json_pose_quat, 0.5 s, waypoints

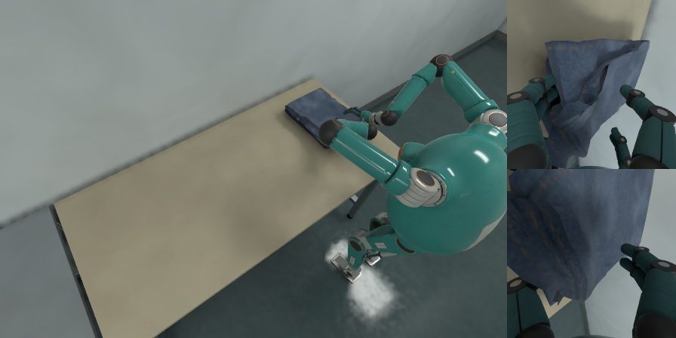R 500 -72 108, 70 0 -71, 71 -4 70, 94, tips 0 -61 144, 12 50 147, -12 51 146. L 499 47 107, 70 -7 -71, 71 -2 70, 92, tips 0 52 145, 12 -57 147, -12 -58 146. Base. Camera -20 963 1195, 44 -35 -83, -59 -81 3
{"right": {"position": [0.500, -0.072, 0.108], "rotation": [0.263, 0.665, 0.643, 0.274], "gripper": 0.094, "thumb": [0.000, -0.061, 0.144], "index": [0.012, 0.050, 0.147], "middle": [-0.012, 0.051, 0.146]}, "left": {"position": [0.499, 0.047, 0.107], "rotation": [0.287, 0.671, 0.636, 0.248], "gripper": 0.092, "thumb": [0.000, 0.052, 0.145], "index": [0.012, -0.057, 0.147], "middle": [-0.012, -0.058, 0.146]}, "base": [0.000, 0.000, 0.000]}

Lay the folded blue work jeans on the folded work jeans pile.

{"right": {"position": [0.473, -0.074, 0.105], "rotation": [0.262, 0.666, 0.643, 0.272], "gripper": 0.099, "thumb": [0.000, -0.064, 0.143], "middle": [-0.012, 0.052, 0.146]}, "left": {"position": [0.473, 0.047, 0.105], "rotation": [0.287, 0.671, 0.638, 0.248], "gripper": 0.089, "index": [0.012, -0.051, 0.146], "middle": [-0.012, -0.054, 0.146]}}
